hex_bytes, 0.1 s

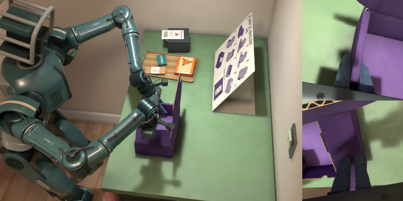R -35 1258 1018, 4 98 21, -18 21 -96, 9. L 18 1361 1246, 52 85 -9, -18 0 -98, 9. Base. Camera 1391, -2 72 69, 100 3 0

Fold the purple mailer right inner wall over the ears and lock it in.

8087BF8367BC7FA802C5C800800800800800800F06800800800
